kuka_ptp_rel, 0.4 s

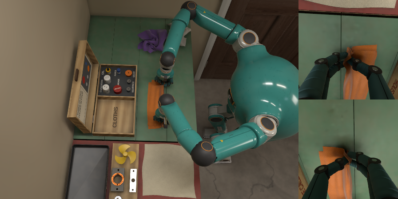R joints 123 60 -85 108 97 -82 -106, 495 -109 787, 0 -1 -100, -100 0 0, 0, tips 0 -6 142, 12 6 144, -12 8 145. L joints 137 61 -104 107 -74 71 69, 499 117 788, -2 0 -100, 100 0 -2, 0, tips 0 5 142, 12 -8 144, -12 -8 144. Torso joints 310. Base. Camera 614 646 2126, -3 -44 -90, -100 -2 4

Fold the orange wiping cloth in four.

R: PTP_REL {A1 0.35, A2 0.76, A3 -1.32, A4 3.21, A5 -0.34, A6 1.40, A7 2.33}
L: PTP_REL {A1 -0.06, A2 0.69, A3 -0.39, A4 3.39, A5 -1.26, A6 -1.07, A7 2.70}
SET_torso({t1 1.4})
